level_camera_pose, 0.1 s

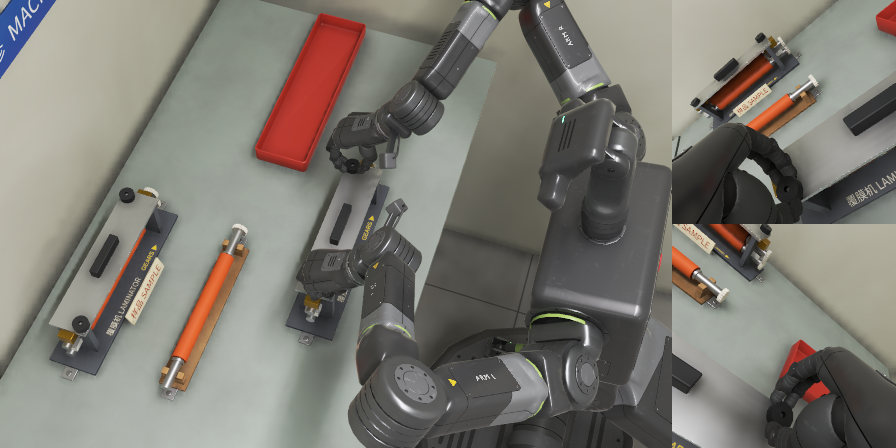R 45 1340 945, 1 100 1, -95 1 32, 18, tips 16 30 124, 24 62 125, 6 66 125, -10 43 56, -22 42 51. L 2 1340 691, 1 100 1, 95 0 -32, 19, tips 15 -30 124, 24 -64 125, 6 -65 125, -10 -43 56, -22 -42 51. Base. Camera 1456, 1 85 52, 100 -1 0
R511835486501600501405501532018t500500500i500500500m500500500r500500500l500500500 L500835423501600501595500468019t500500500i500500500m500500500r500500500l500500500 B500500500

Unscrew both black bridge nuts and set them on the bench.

R512835487500600500401500489004t497517494i499495498m500490496 L500835423500600500599500511004t502481494i498511496m500509496l501500500
